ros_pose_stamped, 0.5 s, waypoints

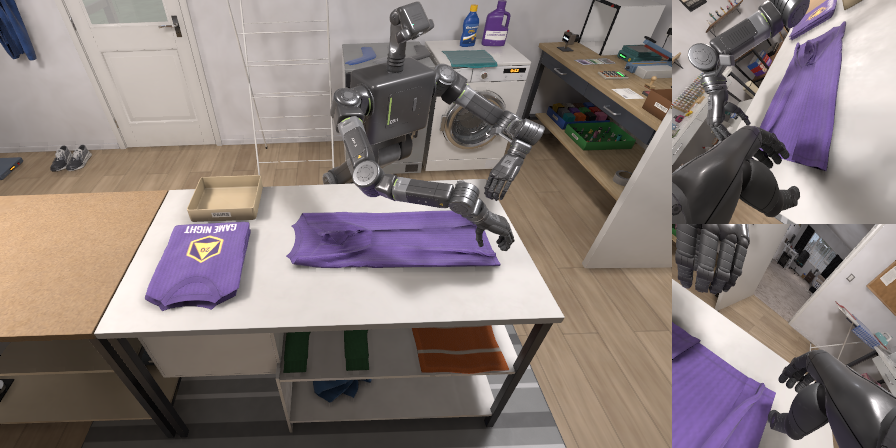R 644 -65 91, 4 8 -100, 49 87 9, 40, tips 15 19 125, 21 75 126, 4 75 125, -13 75 122, -27 77 109. L 482 114 119, 0 0 -100, -22 98 0, 41, tips 15 -19 124, 21 -75 125, 4 -75 125, -13 -76 122, -28 -77 110. Base. Camera 1168 -892 925, -67 36 -65, 50 87 -3
right_pose: {position: {x: 0.6441, y: -0.0651, z: 0.0909}, orientation: {x: 0.256, y: 0.966, z: 0.042, w: 0.009}}
right_gripper: {position: 0.0404}
right_thumb: {thumb_x: 0.0150, thumb_y: 0.0193, thumb_z: 0.1245}
right_index: {index_x: 0.0210, index_y: 0.0747, index_z: 0.1256}
right_middle: {middle_x: 0.0040, middle_y: 0.0747, middle_z: 0.1254}
right_ring: {ring_x: -0.0126, ring_y: 0.0752, ring_z: 0.1216}
right_little: {little_x: -0.0274, little_y: 0.0770, little_z: 0.1095}
left_pose: {position: {x: 0.4824, y: 0.1139, z: 0.1186}, orientation: {x: -0.111, y: 0.994, z: 0.002, w: 0.000}}
left_gripper: {position: 0.0409}
left_thumb: {thumb_x: 0.0148, thumb_y: -0.0192, thumb_z: 0.1240}
left_index: {index_x: 0.0213, index_y: -0.0750, index_z: 0.1252}
left_middle: {middle_x: 0.0039, middle_y: -0.0752, middle_z: 0.1252}
left_ring: {ring_x: -0.0129, ring_y: -0.0755, ring_z: 0.1217}
left_little: {little_x: -0.0275, little_y: -0.0773, little_z: 0.1096}
base: {forward: 0.0000, left: 0.0000, turn_left: 0.000}

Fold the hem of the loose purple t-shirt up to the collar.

right_pose: {position: {x: 0.6523, y: -0.0577, z: 0.0647}, orientation: {x: 0.252, y: 0.968, z: 0.019, w: 0.004}}
right_gripper: {position: 0.0428}
right_thumb: {thumb_x: 0.0149, thumb_y: 0.0173, thumb_z: 0.1244}
right_index: {index_x: 0.0211, index_y: 0.0765, index_z: 0.1256}
right_middle: {middle_x: 0.0040, middle_y: 0.0766, middle_z: 0.1254}
right_ring: {ring_x: -0.0126, ring_y: 0.0770, ring_z: 0.1216}
right_little: {little_x: -0.0275, little_y: 0.0791, little_z: 0.1095}
left_pose: {position: {x: 0.4668, y: 0.0701, z: 0.0759}, orientation: {x: 0.169, y: 0.986, z: -0.007, w: -0.003}}
left_gripper: {position: 0.0431}
left_thumb: {thumb_x: 0.0147, thumb_y: -0.0168, thumb_z: 0.1240}
left_index: {index_x: 0.0213, index_y: -0.0764, index_z: 0.1252}
left_middle: {middle_x: 0.0038, middle_y: -0.0766, middle_z: 0.1252}
left_ring: {ring_x: -0.0129, ring_y: -0.0760, ring_z: 0.1217}
left_little: {little_x: -0.0276, little_y: -0.0786, little_z: 0.1096}
